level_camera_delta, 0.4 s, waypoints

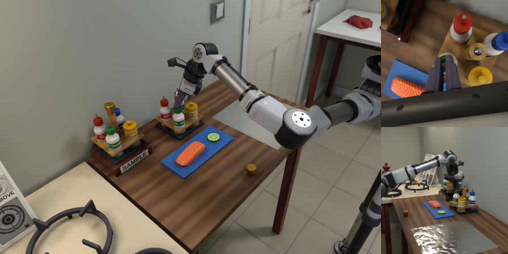R -78 593 899, -47 88 7, 14 0 99, 6. Base. Camera 735, -3 62 79, 100 5 0

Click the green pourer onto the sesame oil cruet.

R500501500500500499511 B500500500
